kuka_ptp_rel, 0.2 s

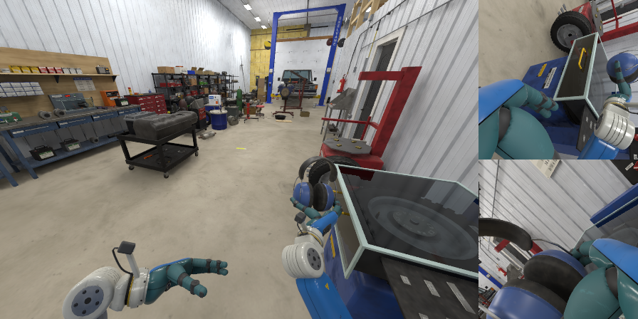R joints 6 12 -20 127 -60 -72 141, 568 -252 1177, 100 0 0, 0 -100 0, 96, tips 15 -23 117, 21 114 116, 4 113 120. L joints -10 10 5 142 79 -87 83, 342 57 1150, -23 -97 12, -72 25 64, 96, tips 15 12 123, 21 -106 124, 4 -106 125. Torso joints 725. Base. Head 0 27. Camera 145 -1 1545, 89 0 -46, 0 -100 0

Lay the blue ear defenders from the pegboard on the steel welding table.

R: PTP_REL {A1 -0.06, A2 0.02, A3 0.01, A4 0.09, A5 0.01, A6 0.00, A7 -0.01}
L: PTP_REL {A1 -0.04, A2 -0.01, A3 -0.04, A4 0.09, A5 -0.04, A6 0.01, A7 0.02}
SET_base({forward 57.8, left 27.5, turn_left 1.28})
